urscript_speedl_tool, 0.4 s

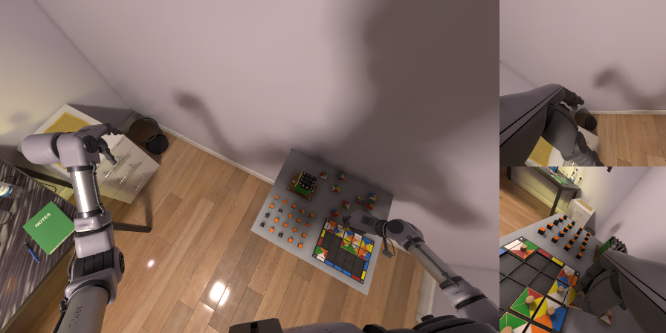R 436 881 59, 0 100 -2, -85 1 53, 4, tips 15 35 124, 21 54 126, 5 54 125, -12 41 57, -27 39 52. L -481 608 313, 0 100 0, 14 0 -99, 96, tips 15 12 123, 26 -105 124, 5 -106 125, -16 -106 122, -40 -102 103. Base. Camera 946, 0 93 36, 100 0 0

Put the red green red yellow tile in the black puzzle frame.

speedl(in_tool([0.078, 0.036, 0.000, -0.04, 0.01, 1.25]), a=5) # right
rq_move(255) # right
set_thumb([0.000, 0.000, 0.000]) # right
set_index([0.000, 0.000, 0.000]) # right
set_middle([0.000, 0.000, 0.000]) # right
set_ring([0.000, 0.000, 0.000]) # right
set_little([-0.001, 0.002, -0.002]) # right
speedl(in_tool([0.000, 0.000, 0.000, 0.00, 0.00, 0.00]), a=5) # left
rq_move(0) # left
set_thumb([0.000, 0.000, 0.000]) # left
set_index([0.000, 0.000, 0.000]) # left
set_middle([0.000, 0.000, 0.000]) # left
set_ring([0.000, 0.000, 0.000]) # left
set_little([0.000, 0.000, 0.000]) # left
set_base([0.000, 0.000, 0.000])
